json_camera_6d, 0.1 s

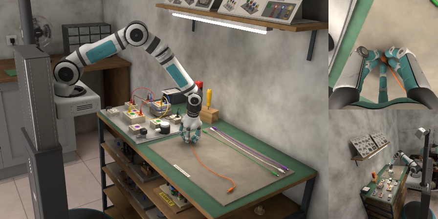R 132 151 1716, -7 84 54, 23 54 -81, 25, tips 0 -19 145, 20 -7 146, 13 17 147, -13 17 146, -20 -7 147. Base. Camera 817, 2 -92 -38
{"arm": {"position": [0.132, 0.151, 1.716], "rotation": [0.971, -0.068, 0.229, 0.229, 0.535, -0.813], "gripper": 0.025, "thumb": [0.000, -0.019, 0.145], "index": [0.020, -0.007, 0.146], "middle": [0.013, 0.017, 0.147], "ring": [-0.013, 0.017, 0.146], "little": [-0.020, -0.007, 0.147]}, "base": [0.000, 0.000, 0.000]}

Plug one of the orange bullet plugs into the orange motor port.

{"arm": {"position": [0.131, 0.152, 1.720], "rotation": [0.971, -0.067, 0.230, 0.230, 0.534, -0.814], "gripper": 0.027, "thumb": [0.000, -0.022, 0.147], "index": [0.020, -0.007, 0.147], "middle": [0.013, 0.017, 0.147], "ring": [-0.013, 0.017, 0.147], "little": [-0.021, -0.007, 0.147]}, "base": [0.000, 0.000, 0.000]}
